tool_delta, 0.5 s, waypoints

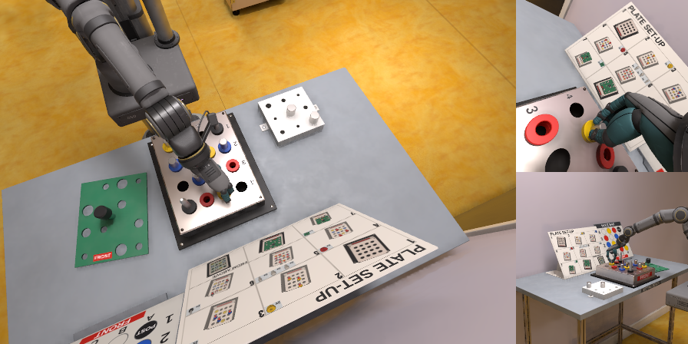R -90 579 190, 0 100 0, 63 0 -78, 9, tips 13 28 105, 18 49 106, 3 50 106. Base. Camera 660, -1 93 37, 100 1 0

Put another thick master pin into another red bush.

R500500501500500500512t500495500i500508500m500506500 B500500500
